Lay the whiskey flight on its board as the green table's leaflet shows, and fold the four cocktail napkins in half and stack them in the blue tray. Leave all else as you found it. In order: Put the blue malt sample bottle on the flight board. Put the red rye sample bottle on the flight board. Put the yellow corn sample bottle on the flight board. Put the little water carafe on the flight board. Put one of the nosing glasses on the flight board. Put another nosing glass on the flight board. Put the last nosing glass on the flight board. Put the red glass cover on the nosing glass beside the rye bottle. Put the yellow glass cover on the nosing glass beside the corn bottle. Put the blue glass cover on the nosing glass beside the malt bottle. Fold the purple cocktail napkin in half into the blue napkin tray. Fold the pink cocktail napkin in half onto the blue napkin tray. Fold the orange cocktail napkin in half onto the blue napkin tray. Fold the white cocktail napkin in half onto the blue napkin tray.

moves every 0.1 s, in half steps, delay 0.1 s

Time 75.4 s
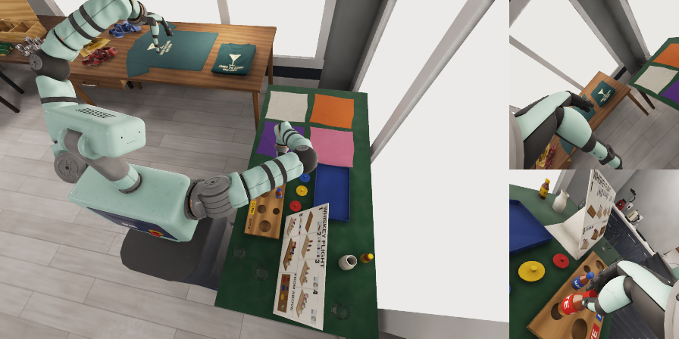C561 R523747387500600500480500402010t512528604i518549605m504553605e535664351 L418617450500600500475500403081t513510603i518411604m503410605e347601401

R499520497
R499510497
hold
hold
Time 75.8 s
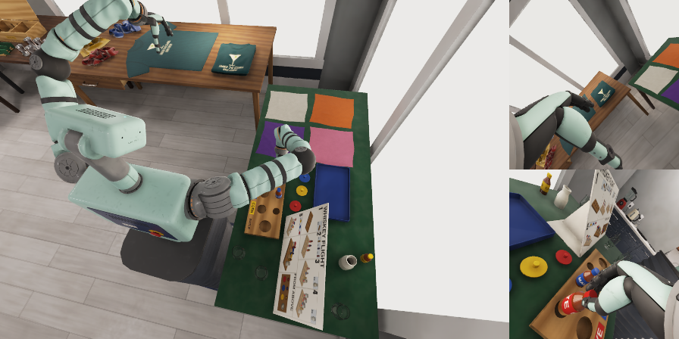C561 R523751387500600500480500402010t512528604i518549605m504553605e535666351 L418617450500600500475500403081t513510603i518411604m503410605e347601401

hold
R496498498
R496500498
R498502499
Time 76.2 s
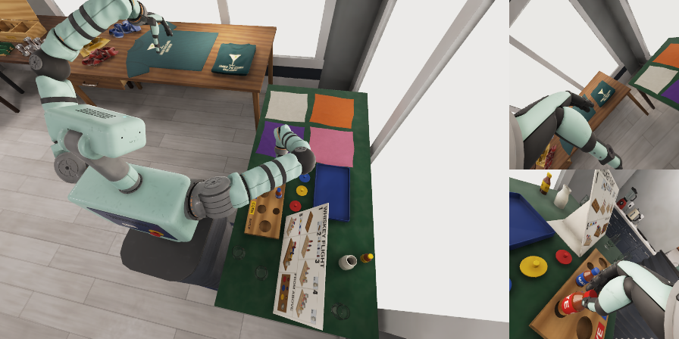C561 R523751387500600500480500402010t512528604i518549605m504553605e534666351 L418617450500600500475500403081t513510603i518411604m503410605e347601401

R497504501
R496506500
R496506498
R498506499t502518493m500491496
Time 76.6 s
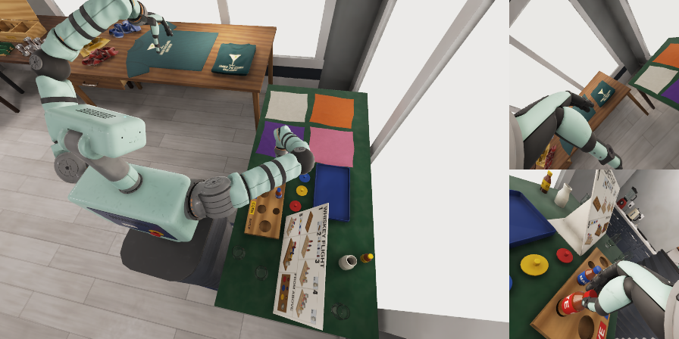C561 R523753387500600500480500402010t512528604i518549605m504553605e534667352 L418617450500600500475500403081t513510603i518411604m503410605e347601401

R498504499
R499502497
R499500497
R496498498
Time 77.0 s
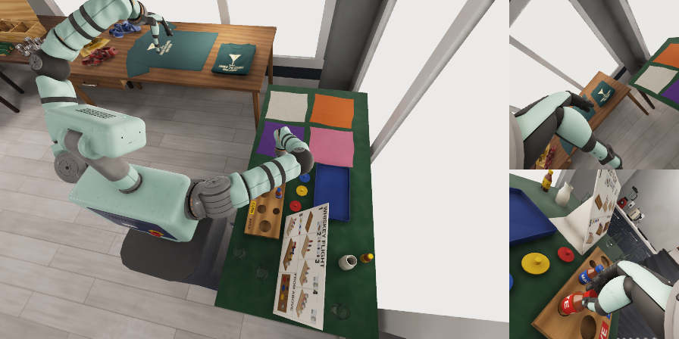C561 R523755387500600500480500402010t513528604i518549605m503553605e533669352 L418617450500600500475500403081t513510603i518411604m503410605e347601401

hold
hold
hold
R498498499
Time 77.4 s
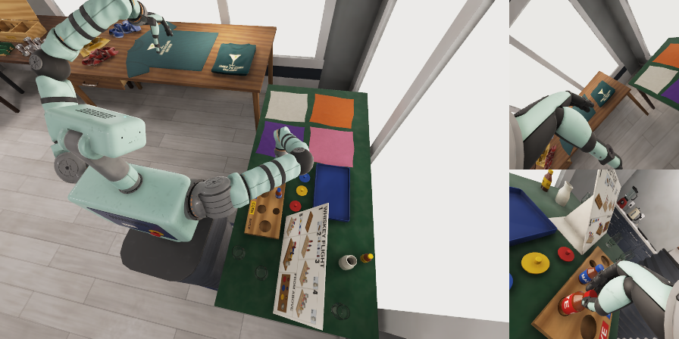C561 R523755387500600500480500402010t513528604i518549605m503553605e533669352 L418617450500600500475500403081t513510603i518411604m503410605e347601401

R498502499
R499504497
R497504497
R496504498
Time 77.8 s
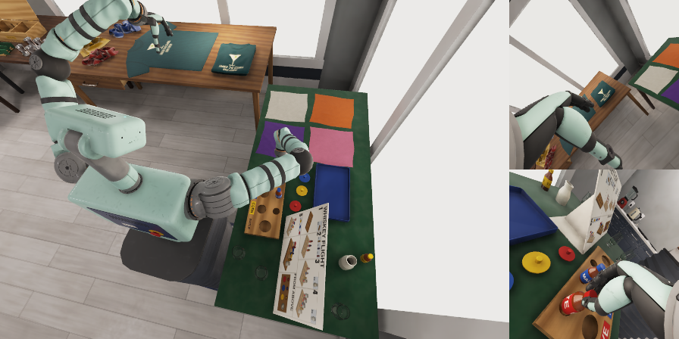C561 R523756387500600500480500402010t513528604i518549605m503553605e533670353 L418617450500600500475500403081t513510603i518411604m503410605e347601401

R498502499
hold
hold
Rt501514496i499491497m501494498
Rt500505499i500497499m500498499
